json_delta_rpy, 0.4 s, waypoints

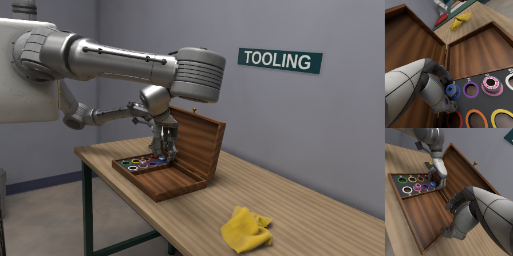R 457 -129 174, 0 0 -100, 78 62 0, 46, tips 13 19 134, 25 82 136, 6 82 135, -10 44 71. L 562 99 47, 0 0 -100, -52 85 0, 58, tips 12 -14 134, 26 -87 136, 7 -87 135, -11 -43 71. Base. Camera 21 -1076 534, 49 84 -26, 87 -49 7

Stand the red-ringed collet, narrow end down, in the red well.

{"right": {"position": {"x": 0.1, "y": -0.4, "z": -0.1}, "grip": 0.45, "thumb": {"thumb_x": 0.3, "thumb_y": 0.1, "thumb_z": 0.0}, "index": {"index_x": 0.0, "index_y": 0.2, "index_z": 0.0}, "middle": {"middle_x": 0.0, "middle_y": -0.1, "middle_z": 0.0}, "ring": {"ring_x": 0.0, "ring_y": 0.0, "ring_z": 0.1}}, "left": {"position": {"x": -15.1, "y": 14.8, "z": 39.0}, "rotation": {"roll": -2.1, "pitch": 2.1, "yaw": 1.0}, "grip": 0.55, "thumb": {"thumb_x": -0.5, "thumb_y": -0.1, "thumb_z": 0.0}, "index": {"index_x": 0.1, "index_y": -0.2, "index_z": 0.0}, "middle": {"middle_x": -0.1, "middle_y": 0.2, "middle_z": -0.1}, "ring": {"ring_x": 0.0, "ring_y": -0.2, "ring_z": -0.3}}, "base": {"forward": 0.0, "left": -0.1, "turn_left": 0.0}}
